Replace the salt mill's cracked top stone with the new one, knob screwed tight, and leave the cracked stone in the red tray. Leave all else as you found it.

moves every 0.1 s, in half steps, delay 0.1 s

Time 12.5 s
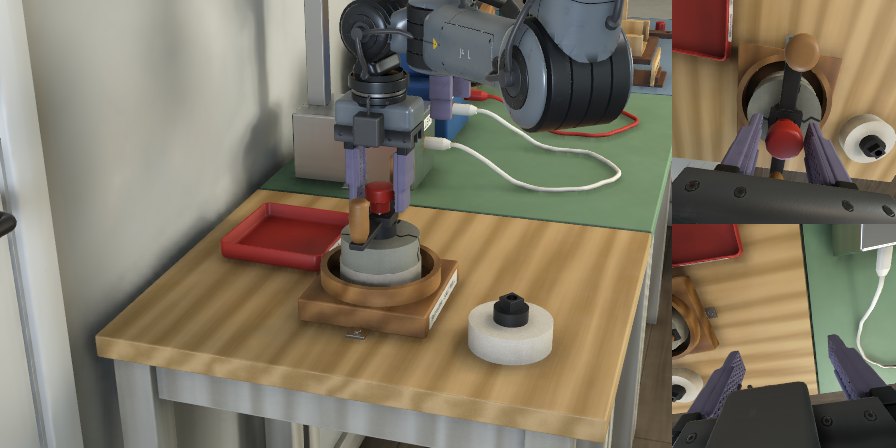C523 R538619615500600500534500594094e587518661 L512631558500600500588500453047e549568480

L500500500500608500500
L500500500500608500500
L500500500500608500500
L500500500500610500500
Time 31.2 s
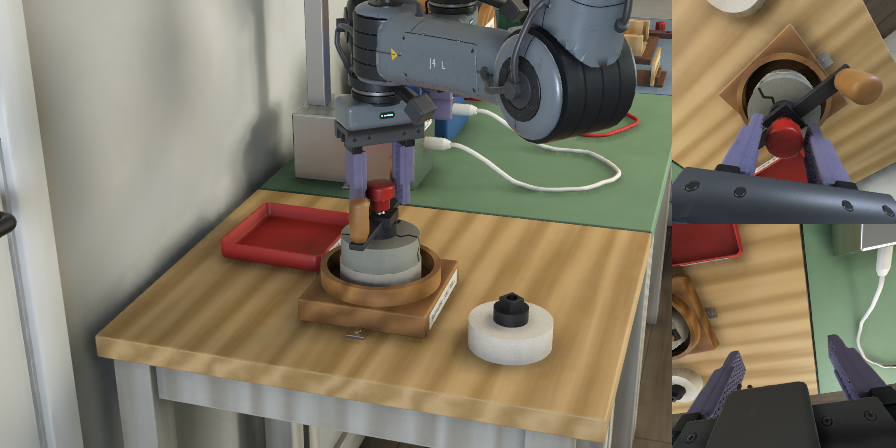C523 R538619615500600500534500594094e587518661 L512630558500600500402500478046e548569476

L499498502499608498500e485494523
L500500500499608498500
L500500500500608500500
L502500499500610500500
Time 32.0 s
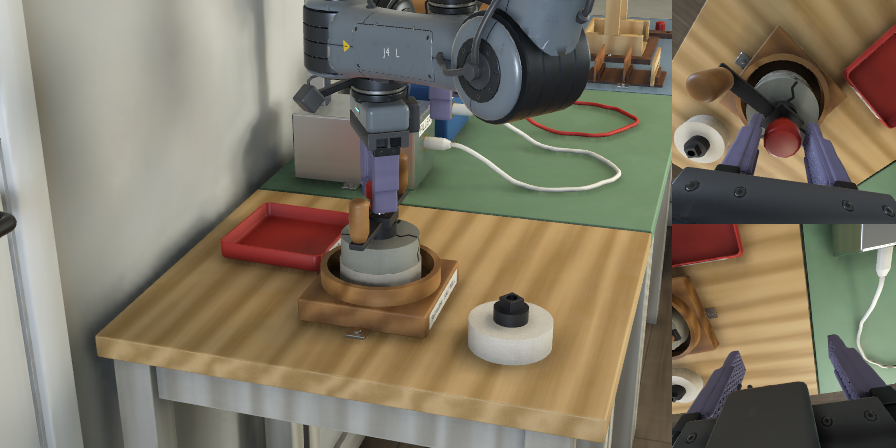C523 R538619615500600500534500594094e587518661 L511630558500600500490500599046e540567483

L500500500498610501500e501498502
L498500501500610500500e500500500
L500500500500610500500e502500499
L502500499500606500500e501500498
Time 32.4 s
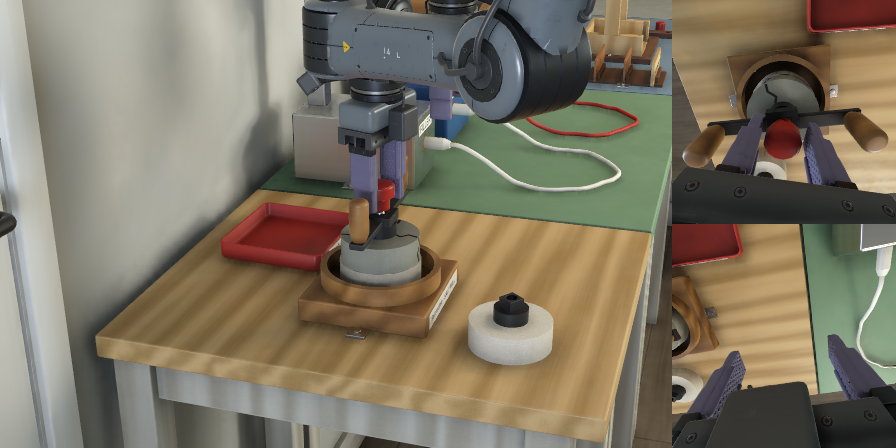C523 R538619615500600500534500594094e587518661 L511630558500600500568500574046e540567484

L500500500500586500500e499500498
L500500500500562500500e500500500
L500500500500532500500
L500500500500510500500
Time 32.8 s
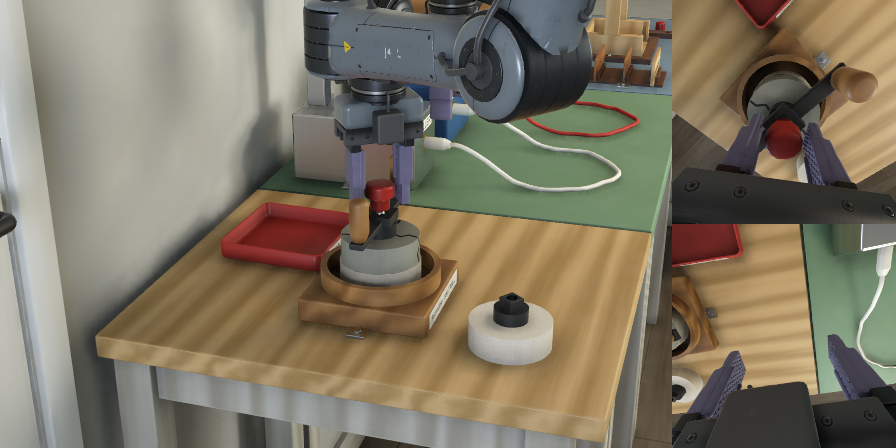C523 R538619615500600500534500594094e587518661 L512630558500600500597500524046e540567484

hold
hold
L500500500500498500460
L500500500500500500460
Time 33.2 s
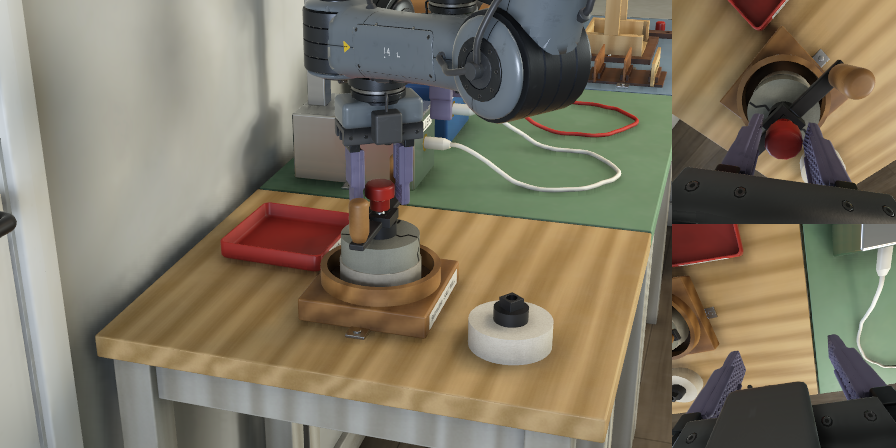C523 R538619615500600500534500594094e587518661 L511630558500600500597500522046e540567484

L500500500500500500460
hold
hold
L500500500500500500464
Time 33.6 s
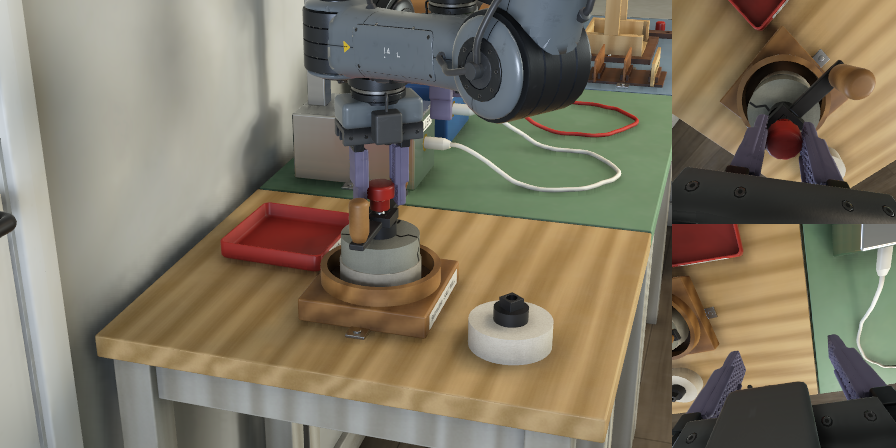C523 R538619615500600500534500594094e587518661 L511630558500600500597500523035e540567484

hold
hold
L500500500500488500500
L500500500500466500500
L500500500500436500500
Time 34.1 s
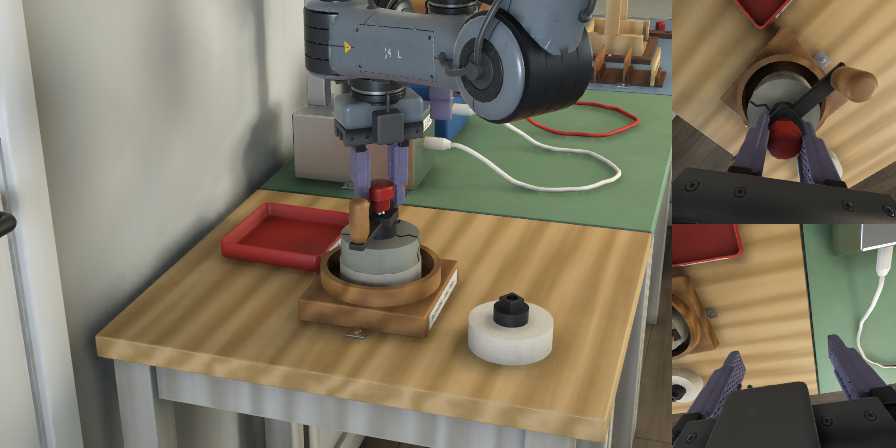C523 R538619615500600500534500594094e587518661 L511630558500600500595500530034e540567484

L500500500500410500500
L502500499500396500500
L502500499500390500500
L502500501500390500500
